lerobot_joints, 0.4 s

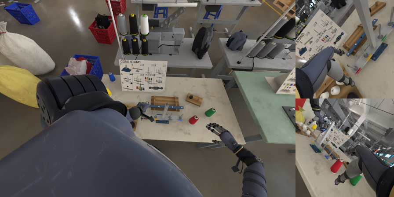R joints 19 19 -14 49 104 -74 -110, 493 -154 167, 12 59 -80, 20 77 60, 96, tips 15 -12 123, 21 106 124, 4 106 125, -13 107 122, -28 104 102. L joints -33 19 -8 114 -16 -49 47, 307 277 141, 0 -1 -100, -94 -35 0, 96, tips 15 12 123, 23 -104 125, 7 -106 125, -10 -41 66, -21 -39 59. Torso joints 934. Base. Head 44 60. Camera 98 46 889, 36 35 -87, 70 -72 0
{"right_j1.pos": 18.8, "right_j2.pos": 19.5, "right_j3.pos": -14.3, "right_j4.pos": 48.6, "right_j5.pos": 104.1, "right_j6.pos": -74.4, "right_j7.pos": -109.8, "right_grip.pos": 100, "right_thumb_x.pos": 15.0, "right_thumb_y.pos": -12.0, "right_thumb_z.pos": 123.1, "right_index_x.pos": 21.1, "right_index_y.pos": 105.7, "right_index_z.pos": 124.2, "right_middle_x.pos": 4.0, "right_middle_y.pos": 106.3, "right_middle_z.pos": 125.3, "right_ring_x.pos": -12.5, "right_ring_y.pos": 106.7, "right_ring_z.pos": 121.6, "right_little_x.pos": -28.1, "right_little_y.pos": 104.4, "right_little_z.pos": 102.2, "left_j1.pos": -33.4, "left_j2.pos": 18.5, "left_j3.pos": -7.8, "left_j4.pos": 113.6, "left_j5.pos": -15.6, "left_j6.pos": -49.0, "left_j7.pos": 47.5, "left_grip.pos": 100, "left_thumb_x.pos": 14.7, "left_thumb_y.pos": 12.1, "left_thumb_z.pos": 122.7, "left_index_x.pos": 23.2, "left_index_y.pos": -104.1, "left_index_z.pos": 124.9, "left_middle_x.pos": 6.6, "left_middle_y.pos": -105.9, "left_middle_z.pos": 125.4, "left_ring_x.pos": -9.7, "left_ring_y.pos": -40.6, "left_ring_z.pos": 66.1, "left_little_x.pos": -21.0, "left_little_y.pos": -38.8, "left_little_z.pos": 59.4, "t1.pos": 934.3, "forward.pos": 0.0, "left.pos": 0.0, "turn_left.pos": 0.0, "pan.pos": 44.0, "tilt.pos": 60.1}

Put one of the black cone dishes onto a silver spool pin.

{"right_j1.pos": 18.9, "right_j2.pos": 19.4, "right_j3.pos": -14.3, "right_j4.pos": 48.3, "right_j5.pos": 104.1, "right_j6.pos": -74.5, "right_j7.pos": -110.0, "right_grip.pos": 100, "right_thumb_x.pos": 14.9, "right_thumb_y.pos": -12.0, "right_thumb_z.pos": 123.1, "right_index_x.pos": 21.1, "right_index_y.pos": 105.6, "right_index_z.pos": 124.2, "right_middle_x.pos": 3.9, "right_middle_y.pos": 106.3, "right_middle_z.pos": 125.3, "right_ring_x.pos": -12.6, "right_ring_y.pos": 106.7, "right_ring_z.pos": 121.6, "right_little_x.pos": -28.2, "right_little_y.pos": 104.3, "right_little_z.pos": 102.2, "left_j1.pos": -40.2, "left_j2.pos": 19.1, "left_j3.pos": -5.6, "left_j4.pos": 111.9, "left_j5.pos": -20.7, "left_j6.pos": -43.4, "left_j7.pos": 50.5, "left_grip.pos": 82, "left_thumb_x.pos": 14.8, "left_thumb_y.pos": -0.4, "left_thumb_z.pos": 124.3, "left_index_x.pos": 24.2, "left_index_y.pos": -92.1, "left_index_z.pos": 125.9, "left_middle_x.pos": 6.5, "left_middle_y.pos": -95.3, "left_middle_z.pos": 125.4, "left_ring_x.pos": -9.7, "left_ring_y.pos": -40.7, "left_ring_z.pos": 66.3, "left_little_x.pos": -20.7, "left_little_y.pos": -38.8, "left_little_z.pos": 59.4, "t1.pos": 935.0, "forward.pos": 0.1, "left.pos": 0.0, "turn_left.pos": 0.0, "pan.pos": 43.9, "tilt.pos": 60.0}
